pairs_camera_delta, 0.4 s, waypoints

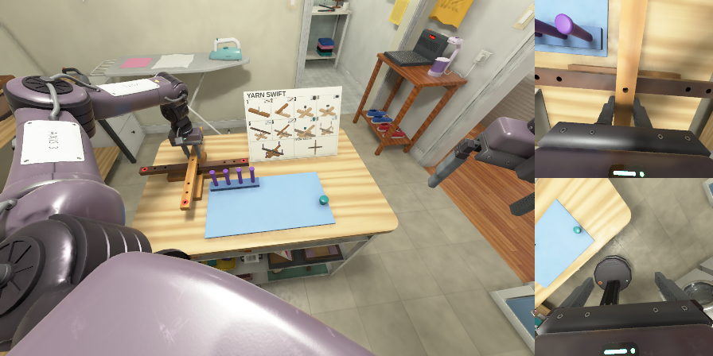R 356 25 323, 0 63 77, 88 37 -30, 110. L -302 -92 778, 0 63 77, -99 9 -7, 30. Base. Head 28 51. Camera 642, 0 -63 -78

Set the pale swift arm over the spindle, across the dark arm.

R: position x=+0 y=+0 z=+0 rotation rx=+0.0 ry=+0.0 rz=+0.0 | L: position x=+1 y=+6 z=+7 grip=-29 | base forward=+0 left=+0 turn_left=+0.0
